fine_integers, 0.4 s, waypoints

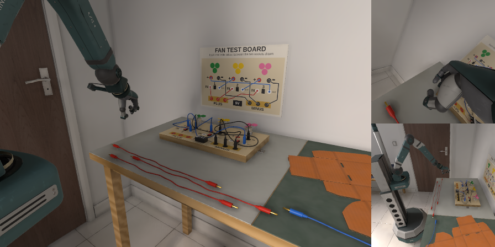R 627 69 120, 15 13 -98, 99 -7 14, 11, tips 18 28 107, 17 65 107, 7 44 74. Base. Camera -124 -415 364, 90 30 -31, 31 -95 -3
62685,6946,12045,22769,21327,3136,1123,1795,2845,10650,1746,6546,10742,661,4388,7400,0,0,0

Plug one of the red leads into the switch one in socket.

58292,10780,8045,26032,20245,4503,1139,1839,2756,10705,1693,6566,10742,660,4380,7356,2,0,9
